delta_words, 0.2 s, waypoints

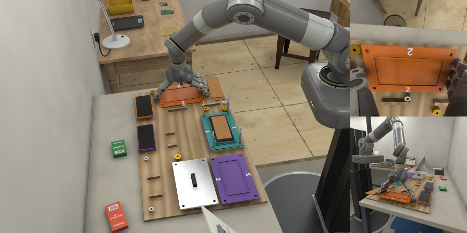R -40 945 1263, 0 99 17, 99 -2 14, 152, tips 0 -110 164, 30 109 165, 0 109 165, -30 110 165. Base. Camera 966, -4 65 76, 100 7 0

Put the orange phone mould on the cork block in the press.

R right 2 up 10 near 1 ccw 1t500511506i500494504m500494504r500494504 B500500500
